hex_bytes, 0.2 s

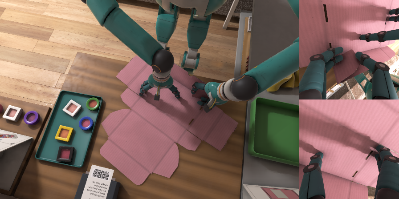R 33 801 368, 0 100 0, -99 0 15, 126, tips 0 -75 146, 12 74 146, -12 74 147. L 181 772 341, -36 89 29, -68 -46 58, 30, tips 0 25 146, 12 -22 147, -12 -23 147. Base. Camera 817, -1 92 39, 100 1 0

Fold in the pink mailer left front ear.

80080080080080080011E8008008008008008008008008007D27CC664A0B7FC7B8C21800800800800800800800800800800800800
